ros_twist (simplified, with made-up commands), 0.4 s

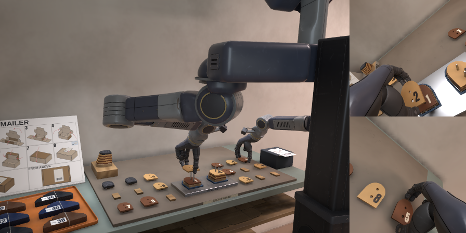R 684 -186 33, 2 0 -100, 97 24 2, 62, tips 15 8 124, 24 85 125, 6 85 125, -10 40 66, -21 40 59. L 436 177 102, 2 0 -100, -97 -25 -2, 57, tips 15 -10 125, 24 -83 125, 6 -82 125, -10 -42 56, -22 -42 51. Base. Camera -574 486 497, 96 -23 -18, -23 -97 1

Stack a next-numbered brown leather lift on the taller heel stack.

right_twist: {linear: {x: 0.001, y: 0.000, z: -0.008}, angular: {x: 0.00, y: 0.00, z: 0.00}}
right_gripper: {position: 0.049}
right_thumb: {thumb_x: 0.000, thumb_y: 0.013, thumb_z: 0.000}
right_index: {index_x: 0.000, index_y: -0.016, index_z: 0.000}
right_middle: {middle_x: 0.000, middle_y: -0.016, middle_z: 0.000}
right_ring: {ring_x: 0.000, ring_y: 0.000, ring_z: 0.000}
right_little: {little_x: 0.000, little_y: 0.000, little_z: 0.000}
left_twist: {linear: {x: 0.002, y: -0.017, z: -0.013}, angular: {x: 0.00, y: 0.00, z: 0.00}}
left_gripper: {position: 0.042}
left_thumb: {thumb_x: 0.000, thumb_y: 0.000, thumb_z: 0.000}
left_index: {index_x: 0.000, index_y: 0.000, index_z: 0.000}
left_middle: {middle_x: 0.000, middle_y: 0.000, middle_z: 0.000}
left_ring: {ring_x: 0.000, ring_y: 0.000, ring_z: 0.000}
left_little: {little_x: 0.000, little_y: 0.000, little_z: 0.000}
cmd_vel: {linear: {x: 0.000, y: 0.000}, angular: {z: 0.000}}
